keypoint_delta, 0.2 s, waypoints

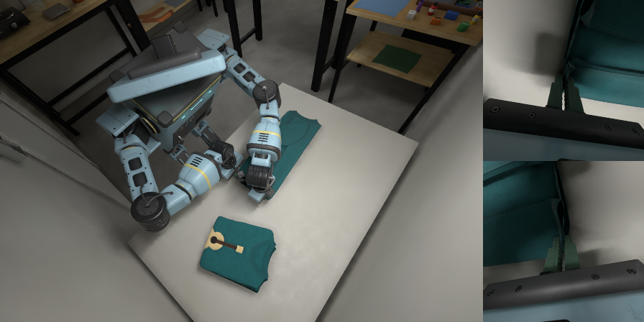R -136 889 443, 14 99 -1, -62 8 -78, 6. L -24 890 347, 5 100 5, 60 -7 79, 6. Base. Camera 1726, -12 86 50, 99 13 0

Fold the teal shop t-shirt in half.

R502496503501500500495500493 L503495503501500502495500495
